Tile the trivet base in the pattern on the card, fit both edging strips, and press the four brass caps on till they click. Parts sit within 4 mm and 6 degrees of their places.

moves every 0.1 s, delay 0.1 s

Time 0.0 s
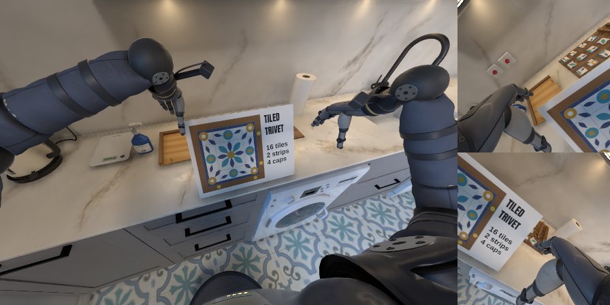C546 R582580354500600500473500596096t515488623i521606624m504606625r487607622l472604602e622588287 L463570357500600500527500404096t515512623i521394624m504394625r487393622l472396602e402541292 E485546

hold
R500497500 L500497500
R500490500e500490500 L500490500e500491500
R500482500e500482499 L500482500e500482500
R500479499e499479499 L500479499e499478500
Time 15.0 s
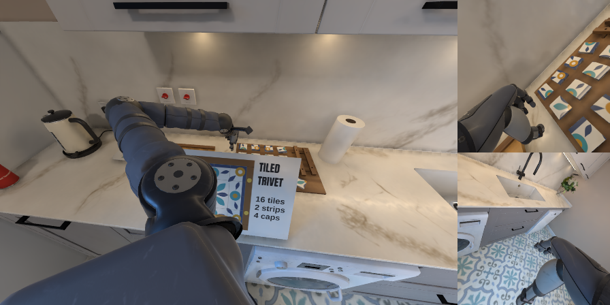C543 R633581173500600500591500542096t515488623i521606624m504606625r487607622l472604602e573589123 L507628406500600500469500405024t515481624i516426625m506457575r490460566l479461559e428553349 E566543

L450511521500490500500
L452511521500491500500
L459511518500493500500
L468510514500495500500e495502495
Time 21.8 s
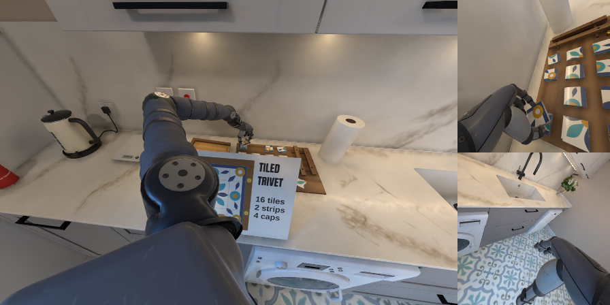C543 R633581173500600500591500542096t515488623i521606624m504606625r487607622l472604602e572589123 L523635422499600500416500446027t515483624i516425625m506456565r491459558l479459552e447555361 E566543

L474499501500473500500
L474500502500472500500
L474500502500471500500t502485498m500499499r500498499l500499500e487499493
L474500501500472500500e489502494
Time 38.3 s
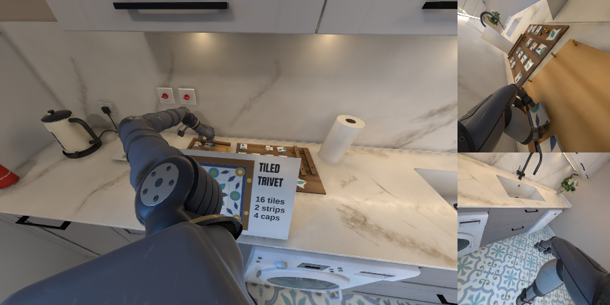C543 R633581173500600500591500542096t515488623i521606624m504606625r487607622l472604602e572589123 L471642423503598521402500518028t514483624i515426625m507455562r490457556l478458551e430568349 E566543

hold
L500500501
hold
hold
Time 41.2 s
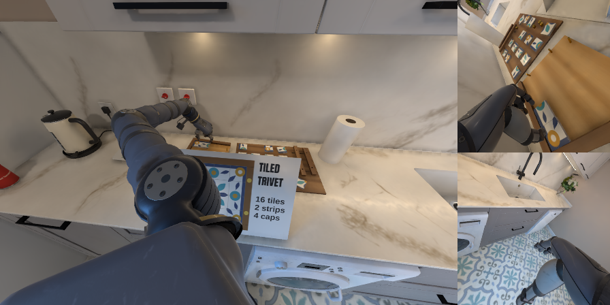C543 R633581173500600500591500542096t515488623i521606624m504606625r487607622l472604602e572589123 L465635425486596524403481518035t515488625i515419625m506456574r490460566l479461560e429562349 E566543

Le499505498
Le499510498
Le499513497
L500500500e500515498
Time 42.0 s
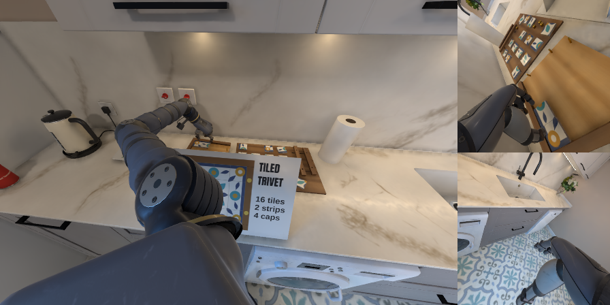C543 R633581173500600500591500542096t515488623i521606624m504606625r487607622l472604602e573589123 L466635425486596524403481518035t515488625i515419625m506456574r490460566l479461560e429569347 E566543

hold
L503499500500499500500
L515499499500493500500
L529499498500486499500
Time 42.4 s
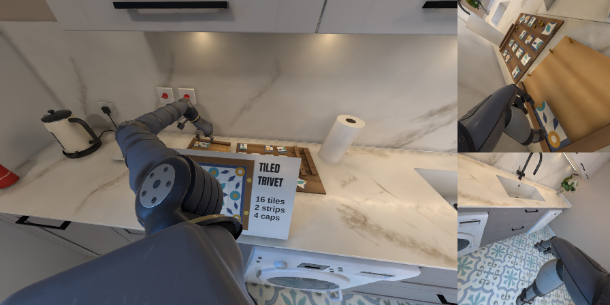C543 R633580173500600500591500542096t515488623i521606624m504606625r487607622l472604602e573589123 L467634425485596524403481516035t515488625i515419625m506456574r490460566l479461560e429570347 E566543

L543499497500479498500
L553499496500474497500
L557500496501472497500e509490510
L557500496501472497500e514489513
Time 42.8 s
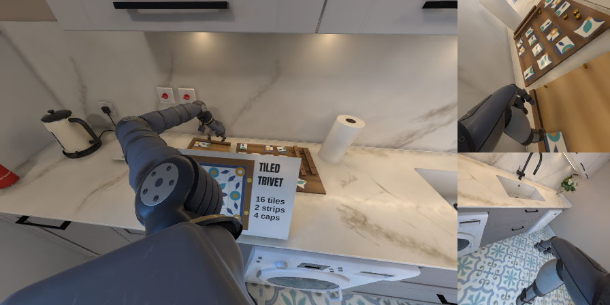C543 R633580173500600500591500542096t515488623i521606624m504606625r487607622l472604602e573589123 L485634424481597518403484484035t515488625i515419625m506456574r490460566l479461560e429568348 E566543

L556500497501472497500e520486517
L556500497501472496500
L555500496502473497500
L554499496502473497500
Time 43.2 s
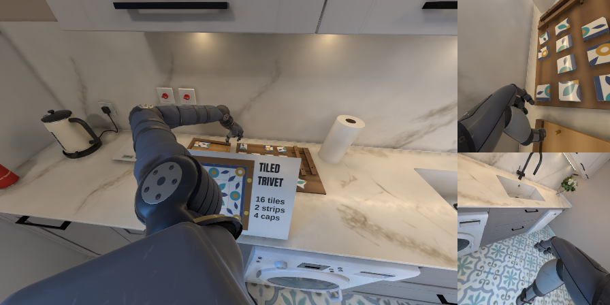C543 R633581173500600500591500542096t515488623i521606624m504606625r487607622l472604602e573589123 L509635422479597511416488447035t515488625i515419625m506456574r490460566l479461560e438562356 E566543

L555499497502472497500
L556500497503471498500
Re500500500 L557500496503471498500e564490518
L558500496503472498500
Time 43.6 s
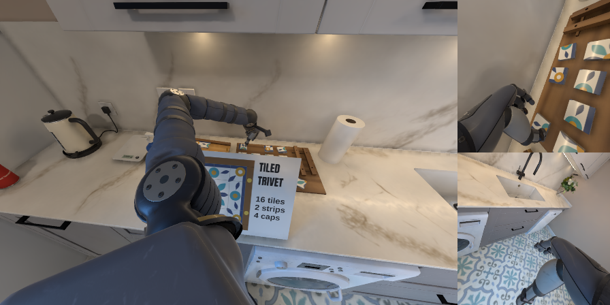C543 R633581173500600500591500542096t515488623i521606624m504606625r487607622l472604602e573589123 L530635421478597507440492421035t515488625i515419625m506456574r490460566l479461560e459554366 E566543

L557501496503472499500
L557499497503471499500
L556502496503472499500
L556505496503475499500e579509483
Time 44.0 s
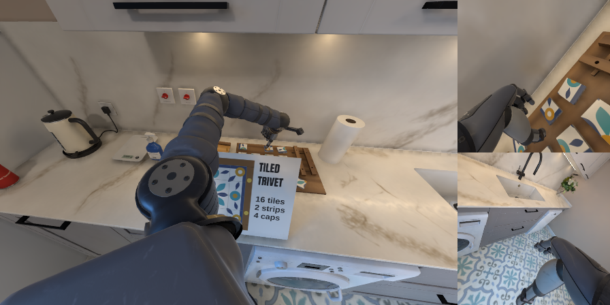C543 R633581173500600500591500542096t515488623i521606624m504606625r487607622l472604602e572589123 L557635420478598501482497402035t515488625i515419625m506456574r490460566l479461560e489554369 E566543

L549510496503481500500
L539513497502487500500
L522511498501493500500
hold
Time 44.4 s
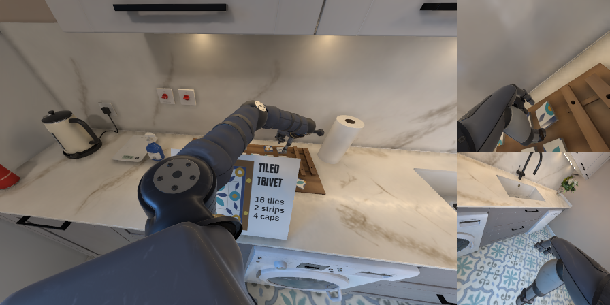C543 R633581174500600500591500542096t515488623i521606624m504606625r487607622l472604602e572589123 L576640418479598498508499400035t515488625i515419625m506456574r490460566l479461560e518561361 E566543

hold
hold
hold
hold
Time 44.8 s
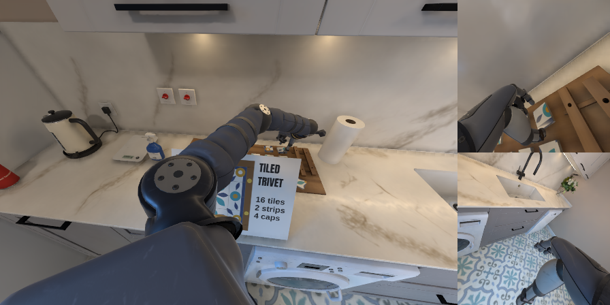C543 R633581173500600500591500542096t515488623i521606624m504606625r487607622l472604602e573589123 L577640418479598498509500400035t515488625i515419625m506456574r490460566l479461560e522562359 E566543

L501500500
L501500500
hold
hold
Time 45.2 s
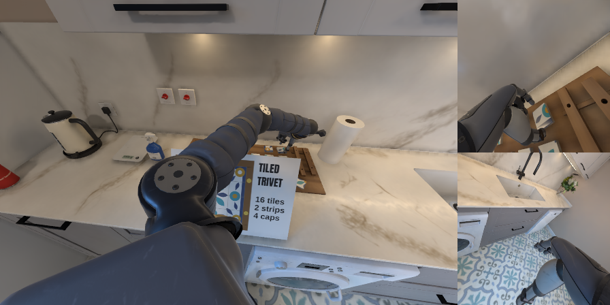C543 R633581173500600500591500542096t515488623i521606624m504606625r487607622l472604602e572589123 L577641418479598498509500400035t515488625i515419625m506456574r490460566l479461560e522563359 E566543

hold
L500505499
L500509498500501500500
L500511499
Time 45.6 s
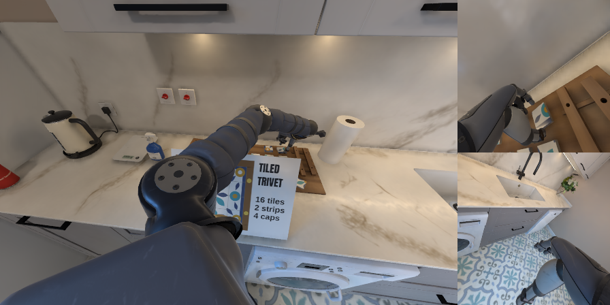C543 R633581173500600500591500542096t515488623i521606624m504606625r487607622l472604602e572589123 L577642418479598498508500400035t515488625i515419625m506456574r490460566l479461560e522563359 E566543

L500509500
L499506500
hold
hold
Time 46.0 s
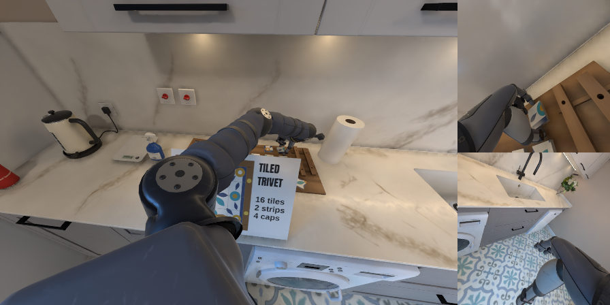C543 R633581173500600500591500542096t515488623i521606624m504606625r487607622l472604602e572589123 L577645418479598498508500400035t515488625i515419625m506456574r490460566l479461560e523565358 E566543

Lt500495500i500505500
hold
L500500500i500505500
Lt500496500i500505500
Lt500496500i500501500
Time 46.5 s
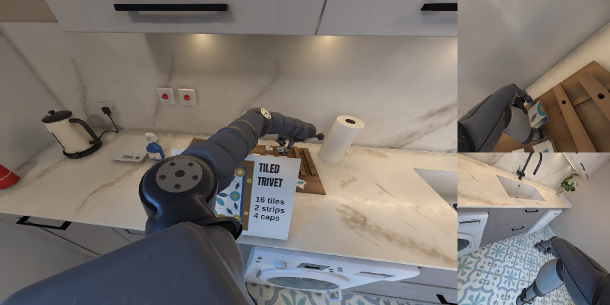C543 R633581173500600500591500542096t515488623i521606624m504606625r487607622l472604602e572589123 L577645418479598498508500400029t515484625i515423625m506456574r490460566l479461560e523565359 E566543

Lt500498500i500502500
Lt501493499i501508499m500500499r500499499l500499498
Lt501488498i502513498m500500497r500500497l500500497
L500493500t501486498i502514498l501500497
L500481500t501485497i502516497m500500497r500500497l501500497
L491474501500504499500m500500497r500500497
L474478499500512500500m500500497l500500498
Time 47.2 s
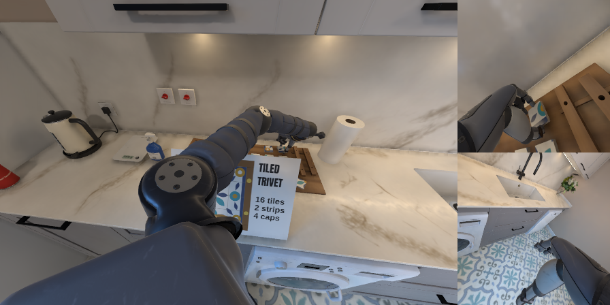C543 R633581173500600500591500542096t515488623i521606624m504606625r487607622l472604602e572589123 L577642418479598498508500400027t515483624i515425625m507456571r490460563l479461556e521563359 E566543

Re501500500 L457486499500519500500m500500497r500500497l500500498e436475525
L448494499500523500500
L445499498499524500500m500500497r500499497l500499498
L446501496499525500500
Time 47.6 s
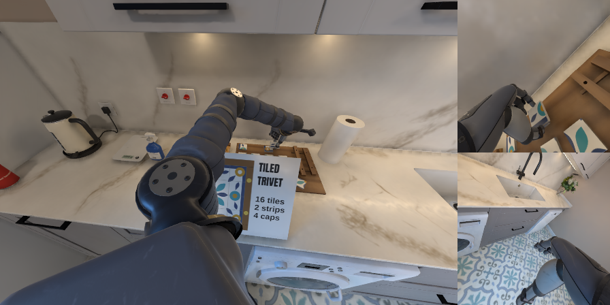C543 R633581174500600501591500542096t515488623i521606624m504606625r487607622l472604602e572589123 L564635418479598503488501401027t515483624i515425625m507456567r490460560l479461554e497553368 E566543

L447500496499525500500m500500497r500499498l500499498
L446500497499525500500
L446499498500525500500
L445500498500524500500m500499499r500499499l500499499
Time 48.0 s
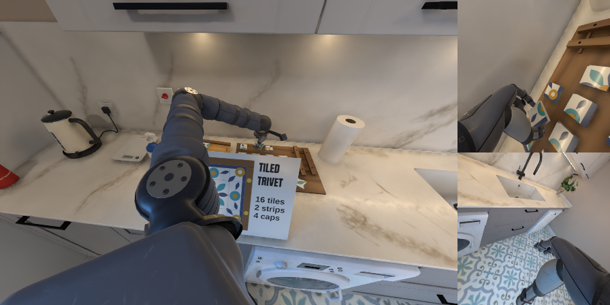C543 R633581173500600500591500542096t515488623i521606624m504606625r487607622l472604602e572589123 L539635416482598511449500414027t515483624i515425625m507456564r490459557l478459552e464554367 E566543

L445500498499524500500
L446501498499525500500
L448500498499524500500r499498499
L452500499500522500500
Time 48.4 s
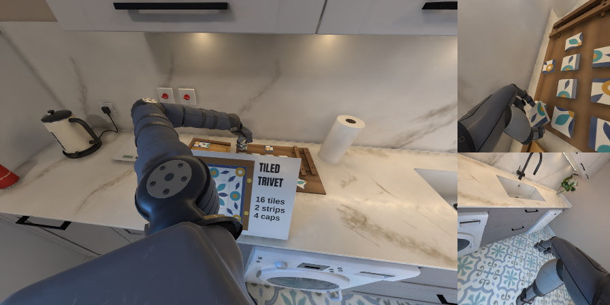C543 R633581173500600500591500542096t515488623i521606624m504606625r487607622l472604602e573589123 L516635415487598516422500438027t515483624i515425625m507455563r490458556l478458551e438558356 E566543

L456500500500520500500
L457500500500520500500e477507479
L458499500500520500500e479519478
L456500499500521500500
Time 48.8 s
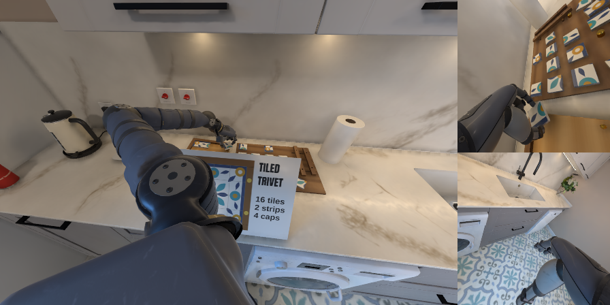C543 R633581173500600500591500542096t515488623i521606624m504606625r487607622l472604602e572589123 L496635415492598519407500464027t515483624i515425625m507455563r490457556l478458551e425558346 E566543

L451500498500524500500
L447501498500525500500
L447501498500524500500
L450503499499521500500
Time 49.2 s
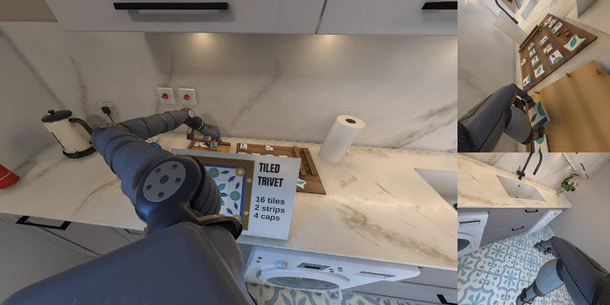C543 R633581173500600500591500542096t515488623i521606624m504606625r487607622l472604602e573589123 L476635414499598521400500496027t515483624i515425625m507455563r490457556l478458551e419568338 E566543

L457505499499515501500
L469505500500510501500
L484502500
L496500500t502485498
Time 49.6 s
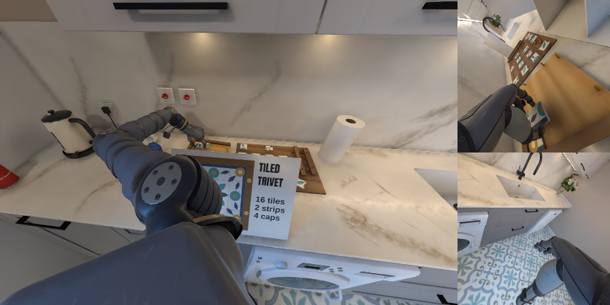C543 R633581173500600500591500542096t515488623i521606624m504606625r487607622l472604602e572589123 L459636413504598521402501518027t515483624i515425625m507455563r490457556l478458551e419571337 E566543

hold
hold
L500507500
L499513500
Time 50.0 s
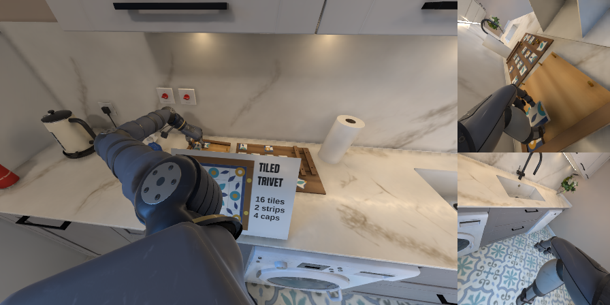C543 R633581173500600500591500542096t515488623i521606624m504606625r487607622l472604602e572589123 L457636413505598521402500520027t516483624i515425625m507455563r490457556l478458551e420571337 E566543

L499514501
L500511501
L501507502
L501503503
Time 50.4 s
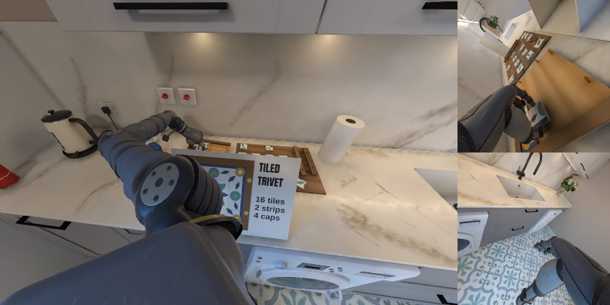C543 R633581173500600500591500542096t515488623i521606624m504606625r487607622l472604602e572589123 L457642413504598520402500520027t516483624i515425625m507455563r490457556l478458551e421573338 E566543

hold
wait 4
L499500500
hold
hold
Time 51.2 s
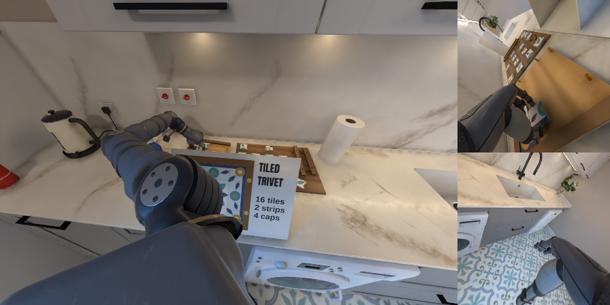C543 R633581173500600500591500542096t515488623i521606624m504606625r487607622l472604602e572589123 L457642414504598521402500520027t516483624i515425625m507455563r490457556l478458551e422573339 E566543

hold
L500500500500500502500t500492499i500508499
L500499500500500504500t500501500i500501500
L501497499501500506500t500502500i500498500
L502496499502500509500t500502500i500497500
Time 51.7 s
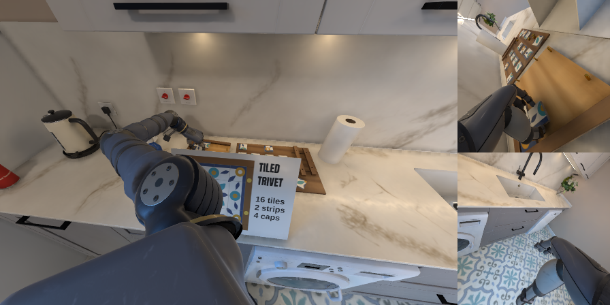C543 R633581173500600500591500542096t515488623i521606624m504606625r487607622l472604602e572589123 L457642414500598521402496520029t516484625i515424625m507455563r490457556l478458551e422572339 E566543

L503495499503500513500t500503500i500496500
L502495499503500514500t500504500m500500501r500501501l500500501
L495497501502500509500i500497500m500501505r500502504l500501504
L486499503501500503500t499501500m500502507l500501503
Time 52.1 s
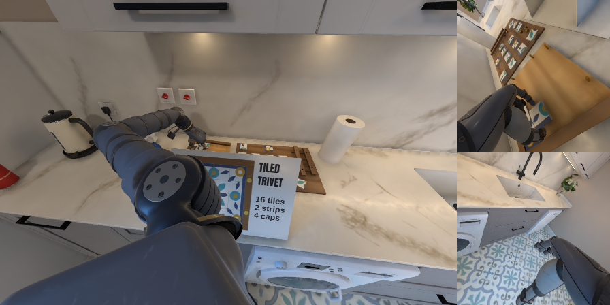C543 R633581173500600500591500542096t515488623i521606624m504606625r487607622l472604602e572589123 L457640414483596524404478520035t516488625i515420625m507455563r490458556l478458551e420566339 E566543

L484500504m500501507r500501506l501502505
L487500503m500500505
L493500501r500501504
Lr500500502l501500502
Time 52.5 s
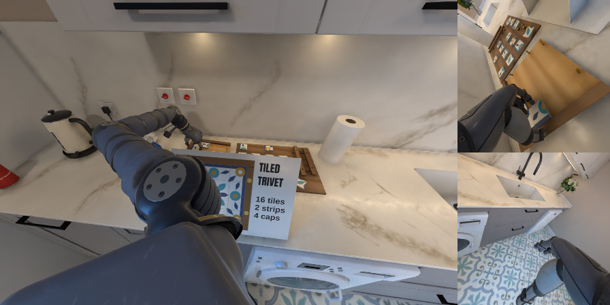C543 R633581173500600500591500542096t515488623i521606624m504606625r487607622l472604602e573589123 L451640415483595524405478520035t515488625i515419625m507457572r490459563l478461557e420566339 E566543

Lr500500501
Li500501500
hold
L500498500
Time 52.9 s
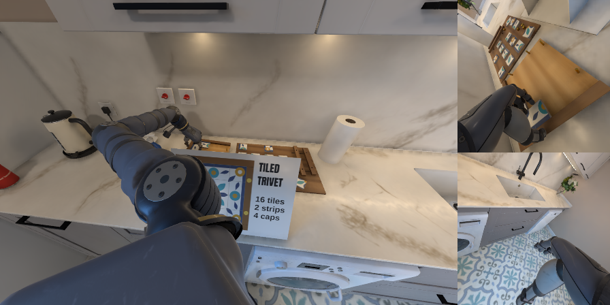C543 R633581173500600500591500542096t515488623i521606624m504606625r487607622l472604602e572589123 L451640415483595525405478520035t515488625i515418625m507457572r490459564l479461558e420566339 E566543

L502494499
L509488497
L519484494499499499500m500500501r500500501
L534488489497499498500l500500501
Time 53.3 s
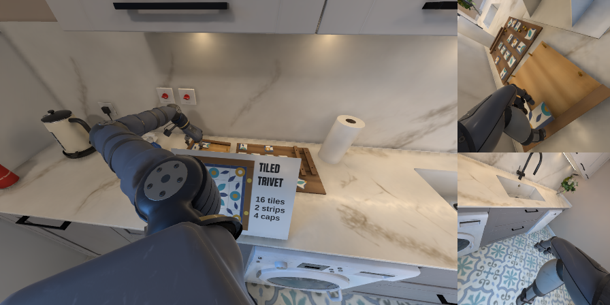C543 R633581173500600500591500542096t515488623i521606624m504606625r487607622l472604602e573589123 L454637414483595524405478520035t515488625i515419625m507457572r490459564l479461558e419565338 E566543

L546495485496499498500m500500502r500500501
L553499484496499497500r500500501
L554501483496499497500l500500501
L554500483496499497500
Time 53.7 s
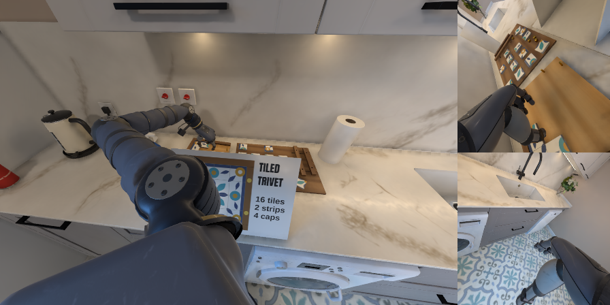C543 R633581173500600500591500542096t515488623i521606624m504606625r487607622l472604602e572589123 L470635409485597520404481519035t515488625i515419625m507457574r490459565l479461559e421563340 E566543

L553500482496499497500
L553499482496499496500
L553500482496498496500e516499515
L553500483496498497500e520500517
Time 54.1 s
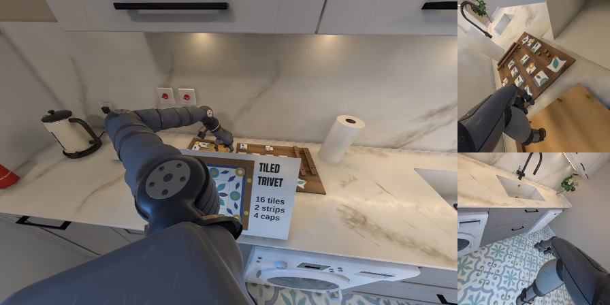C543 R633581173500600500591500542096t515488623i521606624m504606625r487607622l472604602e572589123 L493635402489598514403487518035t515488625i515419625m507457574r490459566l478461560e426561346 E566543

L553499483496499497500
L553499483497499496500
L552501482497499497500
L553500482496499497500
